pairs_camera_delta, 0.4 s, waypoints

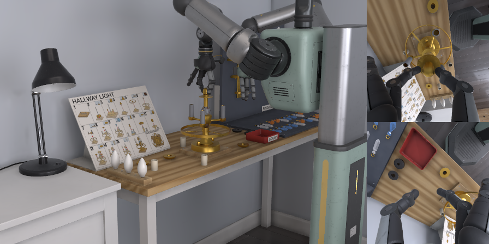R 278 -118 2355, 1 97 23, 2 23 -97, 37, tips 0 -28 145, 23 103 129, 0 27 146, -23 102 129. L 93 -135 2174, 1 97 24, 49 21 -85, 29, tips 0 24 145, 23 -103 129, 0 -22 146, -23 -102 129. Base. Camera 630, 0 -97 -23

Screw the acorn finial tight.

R: position x=+0 y=+0 z=+0 grip=-1 thumb thumb_x=+0 thumb_y=+0 thumb_z=+0 index index_x=+0 index_y=+0 index_z=+0 middle middle_x=+0 middle_y=-1 middle_z=+0 ring ring_x=+0 ring_y=+0 ring_z=+0 | L: position x=+0 y=+1 z=+0 rotation rx=-0.1 ry=+0.7 rz=+0.2 grip=-22 thumb thumb_x=+0 thumb_y=-7 thumb_z=+0 index index_x=+0 index_y=+0 index_z=+0 middle middle_x=+0 middle_y=+5 middle_z=+0 ring ring_x=+0 ring_y=+0 ring_z=+0 | base forward=+0 left=+0 turn_left=+0.0
